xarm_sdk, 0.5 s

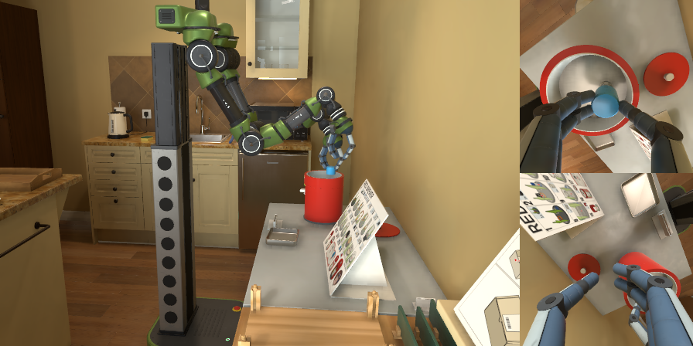R 624 -178 332, 1 0 -100, -89 45 -1, 20, tips 0 -19 146, 12 18 147, -12 18 147. L 600 -2 247, -1 0 -100, 82 -57 -1, 31, tips 0 25 144, 12 -24 146, -12 -24 146. Base. Camera 485 -1899 656, -10 97 -23, 99 11 1
right.set_servo_cartesian([623.5, -178.5, 332.3, -179.6, 0.4, -116.9])
right.set_gripper_position(135)
right.move_thumb(0.0, -19.3, 145.8)
right.move_index(11.5, 17.6, 146.9)
right.move_middle(-11.5, 17.9, 147.0)
left.set_servo_cartesian([600.4, -2.0, 247.5, -179.7, 0.4, 55.0])
left.set_gripper_position(210)
left.move_thumb(0.0, 24.5, 144.3)
left.move_index(11.5, -23.7, 146.5)
left.move_middle(-11.5, -23.8, 146.1)
base.move(0.0, 0.0, 0.0)

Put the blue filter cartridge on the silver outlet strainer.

right.set_servo_cartesian([622.7, -177.9, 332.8, -179.6, 0.3, -116.9])
right.set_gripper_position(131)
right.move_thumb(0.0, -18.7, 145.4)
right.move_index(11.5, 17.5, 147.0)
right.move_middle(-11.5, 17.8, 147.0)
left.set_servo_cartesian([601.6, -1.6, 233.4, -180.2, 0.1, 55.3])
left.set_gripper_position(110)
left.move_thumb(0.0, 10.5, 139.7)
left.move_index(11.5, -11.2, 142.9)
left.move_middle(-11.5, -10.9, 142.1)
base.move(0.0, -0.1, 0.0)
